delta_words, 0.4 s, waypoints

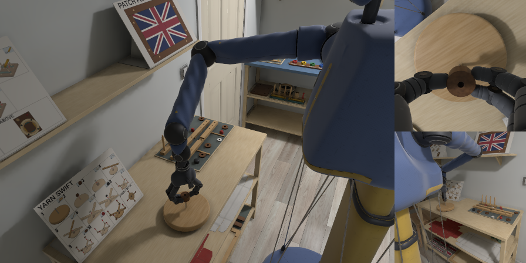R -97 1008 909, 0 100 0, -91 0 -41, 31, tips 0 -28 158, 15 25 160, -15 26 160. Base. Camera 1112, -2 58 82, 100 4 0

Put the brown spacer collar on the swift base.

R right 1 down 57 close 14t500508497i500492496m500492497
